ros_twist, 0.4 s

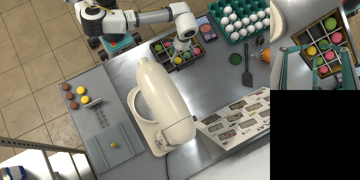R 604 130 51, 0 0 -100, -48 88 0, 58, tips 0 -35 199, 30 17 199, -32 18 200. Base. Camera 966 -275 1189, -26 11 -96, 48 87 -3

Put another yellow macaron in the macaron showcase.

twist: {linear: {x: 0.000, y: 0.000, z: 0.025}, angular: {x: 0.00, y: 0.00, z: 0.00}}
gripper: {position: 0.057}
thumb: {thumb_x: 0.000, thumb_y: 0.000, thumb_z: 0.000}
index: {index_x: 0.000, index_y: 0.000, index_z: 0.000}
middle: {middle_x: 0.000, middle_y: 0.000, middle_z: 0.000}
cmd_vel: {linear: {x: 0.000, y: 0.000}, angular: {z: 0.000}}
